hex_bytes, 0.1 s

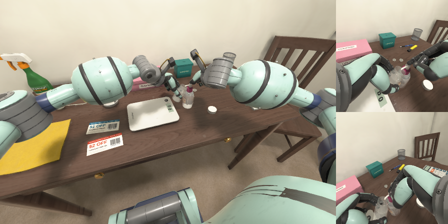R 105 309 472, -47 76 45, 69 0 73, 0, tips 21 44 80, 17 47 124, 6 43 75, -10 40 66. L 51 357 460, 59 80 -10, 2 -14 -99, 34, tips 16 -21 124, 24 -69 125, 6 -70 125, -10 -43 56. Camera 448, 0 72 69, 100 0 0

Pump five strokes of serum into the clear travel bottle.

800800800800800800FFF8008008007FE80F801800800800800800800800800800800800800CB4800800800800800800800800800800800800
